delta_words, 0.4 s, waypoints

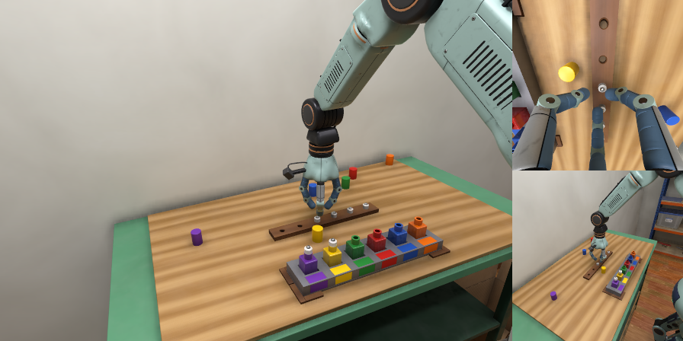R 140 451 735, 0 100 0, 17 0 99, 28, tips 0 -22 147, 19 11 146, -19 11 146. Base. Camera 1376, -3 42 91, 100 6 0

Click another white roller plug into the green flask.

R left 1 down 11 tipaway 0 open 1t500500500i500500500m500500500 B500500500
